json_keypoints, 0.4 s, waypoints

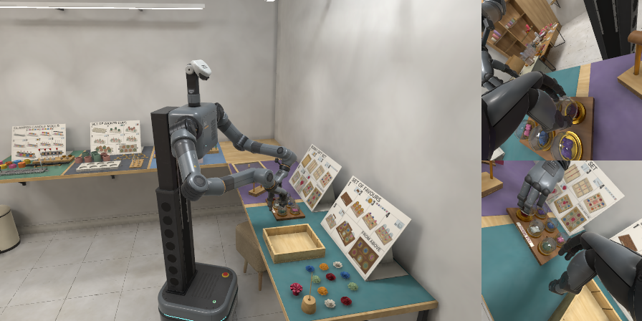R 497 -83 111, -1 -2 -100, 64 76 -2, 59, tips 16 9 124, 27 84 125, 6 84 125, -13 40 67. L 462 141 76, 0 0 -100, 49 87 0, 43, tips 16 -18 123, 26 -76 124, 6 -77 124, -14 -43 56. Base. Camera 652 -1449 871, -23 91 -35, 97 24 -1
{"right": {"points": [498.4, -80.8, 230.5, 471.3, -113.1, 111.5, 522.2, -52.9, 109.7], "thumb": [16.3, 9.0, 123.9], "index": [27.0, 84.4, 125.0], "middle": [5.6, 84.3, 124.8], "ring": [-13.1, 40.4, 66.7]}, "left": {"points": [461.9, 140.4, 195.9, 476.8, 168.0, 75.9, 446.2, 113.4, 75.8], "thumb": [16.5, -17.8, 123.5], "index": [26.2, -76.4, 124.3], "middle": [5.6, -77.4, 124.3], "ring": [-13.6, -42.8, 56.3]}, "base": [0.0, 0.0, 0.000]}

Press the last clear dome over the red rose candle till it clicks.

{"right": {"points": [498.5, -81.0, 230.5, 471.3, -113.3, 111.4, 522.3, -53.0, 109.6], "thumb": [16.4, 9.1, 124.0], "index": [26.8, 84.3, 125.0], "middle": [5.6, 84.8, 124.8], "ring": [-13.3, 40.4, 66.1]}, "left": {"points": [458.3, 141.8, 189.1, 469.5, 162.7, 69.1, 446.3, 121.3, 69.1], "thumb": [18.7, -40.9, 118.4], "index": [25.2, -64.9, 122.2], "middle": [5.6, -66.8, 121.9], "ring": [-13.4, -42.4, 56.3]}}
